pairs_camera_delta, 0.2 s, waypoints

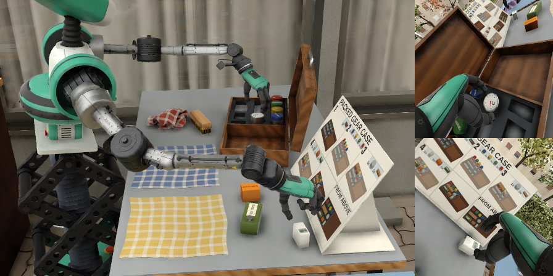R 242 191 1317, 19 86 48, 96 -26 10, 47, tips 15 16 125, 24 78 126, 7 78 126, -10 40 66, -22 39 59. L 181 -116 1888, 8 90 43, -71 -25 66, 55, tips 15 -11 124, 24 -81 125, 7 -82 126, -10 -40 66, -21 -39 60. Base. Camera 1702, -3 -89 -46

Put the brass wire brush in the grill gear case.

R: position x=+0 y=-1 z=+0 rotation rx=-0.1 ry=+0.0 rz=+0.0 grip=+1 thumb thumb_x=+0 thumb_y=+0 thumb_z=+0 index index_x=+0 index_y=+0 index_z=+0 middle middle_x=+0 middle_y=+0 middle_z=+0 ring ring_x=+0 ring_y=+0 ring_z=+0 little little_x=+0 little_y=+0 little_z=+0 | L: position x=-28 y=-21 z=-1 rotation rx=-0.5 ry=-1.7 rz=-0.4 grip=+1 thumb thumb_x=+0 thumb_y=+0 thumb_z=+0 index index_x=+0 index_y=+0 index_z=+0 middle middle_x=+0 middle_y=-1 middle_z=+0 ring ring_x=+0 ring_y=+0 ring_z=+0 little little_x=+0 little_y=+0 little_z=+0 | base forward=+0 left=+0 turn_left=+0.0
